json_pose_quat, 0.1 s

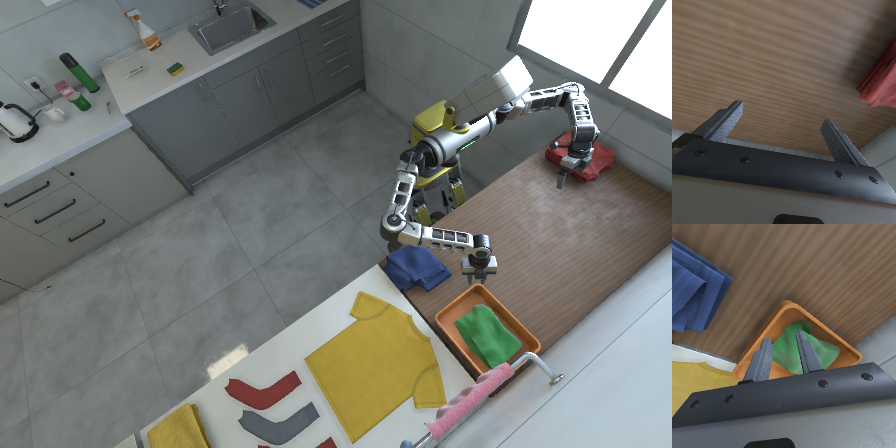R 499 -276 138, 24 -3 -97, 60 79 12, 33. L 409 290 201, 26 1 -97, -1 100 0, 109. Base. Camera 662 -808 1345, -49 17 -86, 54 83 -14
{"right": {"position": [0.499, -0.276, 0.138], "rotation": [0.117, 0.324, 0.939, 0.025], "gripper": 0.033}, "left": {"position": [0.409, 0.290, 0.201], "rotation": [0.131, -0.007, 0.991, 0.002], "gripper": 0.109}, "base": [0.000, 0.000, 0.000]}

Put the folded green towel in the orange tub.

{"right": {"position": [0.510, -0.278, 0.134], "rotation": [0.115, 0.382, 0.916, 0.037], "gripper": 0.030}}
